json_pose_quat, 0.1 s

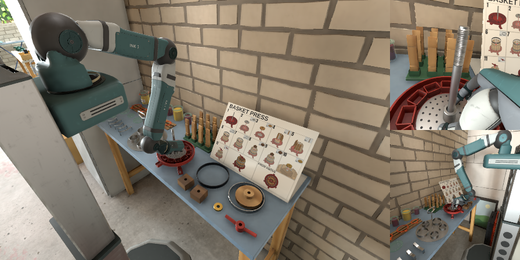R 401 48 885, 30 45 -84, 83 -56 0, 23, tips 15 21 124, 15 74 126, 7 44 65. Base. Camera -139 -568 1535, 63 55 -55, 62 -78 -7
{"arm": {"position": [0.401, 0.048, 0.885], "rotation": [0.135, -0.846, -0.452, -0.250], "gripper": 0.023, "thumb": [0.015, 0.021, 0.124], "index": [0.015, 0.074, 0.126], "middle": [0.007, 0.044, 0.065]}, "base": [0.000, 0.000, 0.000]}

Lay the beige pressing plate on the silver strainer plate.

{"arm": {"position": [0.400, 0.048, 0.885], "rotation": [0.134, -0.846, -0.451, -0.250], "gripper": 0.025, "thumb": [0.015, 0.020, 0.124], "index": [0.015, 0.075, 0.126], "middle": [0.007, 0.044, 0.071]}}
